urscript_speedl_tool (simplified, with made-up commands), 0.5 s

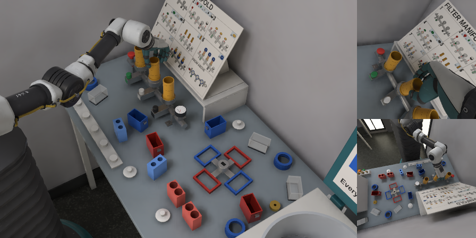R -93 1003 1197, 0 100 -1, 50 1 87, 34, tips 15 21 124, 21 69 125, 4 71 125, -12 64 122, -28 66 110. Base. Camera 1186, 0 74 67, 100 0 0

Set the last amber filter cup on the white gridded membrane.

speedl(in_tool([0.007, 0.002, 0.019, 0.00, 0.00, 0.00]), a=5)
rq_move(204)
set_thumb([0.000, 0.000, 0.000])
set_index([0.000, 0.000, 0.000])
set_middle([0.000, 0.000, 0.000])
set_ring([0.000, 0.000, 0.000])
set_little([0.000, 0.000, 0.000])
set_base([0.000, 0.000, 0.000])
